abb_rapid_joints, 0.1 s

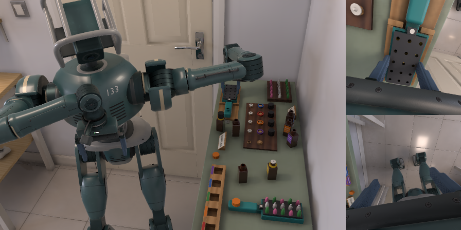R joints 107 12 -78 113 -68 97 -76, 290 16 241, 0 0 -100, 0 -100 0, 110. L joints 150 84 47 96 87 72 -21, -243 548 40, -2 1 -100, -32 -95 0, 57. Torso joints 373. Base. Camera 1060 186 952, -79 5 -61, 12 99 -7
T_ROB_R: MoveAbsJ [107.5,11.7,-78.0,112.6,-68.0,97.2,-75.9], vmax, fine, tool0;
T_ROB_R: g_MoveTo 110.0;
T_ROB_L: MoveAbsJ [150.0,83.9,46.6,96.1,86.5,72.1,-20.8], vmax, fine, tool0;
T_ROB_L: g_MoveTo 57.2;
Set_torso [372.8];
Set_base [0.0,0.0,0.0];

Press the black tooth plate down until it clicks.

T_ROB_R: MoveAbsJ [107.8,11.4,-77.8,112.3,-67.8,97.4,-75.8], vmax, fine, tool0;
T_ROB_L: MoveAbsJ [150.0,84.2,47.0,96.2,86.8,72.3,-20.9], vmax, fine, tool0;
T_ROB_L: g_MoveTo 48.1;
Set_torso [371.3];
Set_base [0.1,-0.1,0.0];
